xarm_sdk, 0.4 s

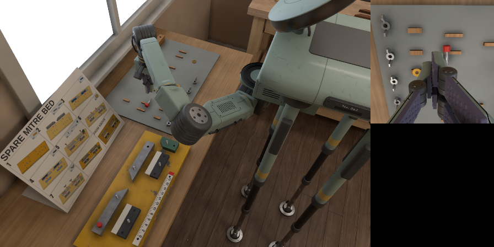R 621 78 149, 1 0 -100, 100 -2 1, 0. Base. Camera 160 802 1007, 24 -57 -79, -92 -40 1
arm.set_servo_cartesian([620.7, 78.3, 148.8, 179.7, 0.0, 88.9])
arm.set_gripper_position(0)
base.move(0.0, 0.0, 0.0)

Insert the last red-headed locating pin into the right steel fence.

arm.set_servo_cartesian([643.4, 75.7, 107.0, 179.8, 8.2, 90.9])
arm.set_gripper_position(198)
base.move(0.1, 0.0, 0.0)
